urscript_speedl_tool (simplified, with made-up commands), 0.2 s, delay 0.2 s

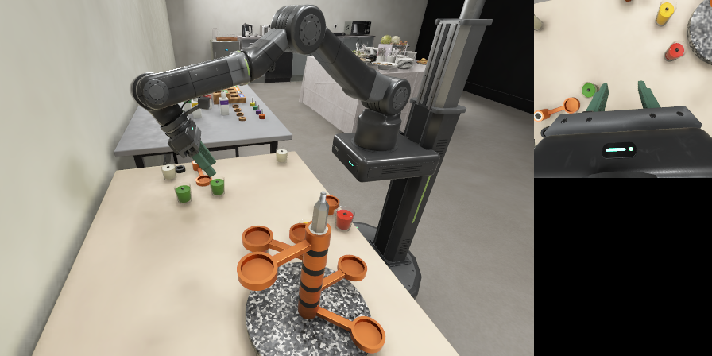R -147 337 623, 49 87 8, 17 0 -99, 53. Camera 502, 0 51 86, 100 0 0

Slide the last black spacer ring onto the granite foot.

speedl(in_tool([-0.086, -0.212, 0.023, 0.23, -0.17, -0.49]), a=5)
rq_move(132)
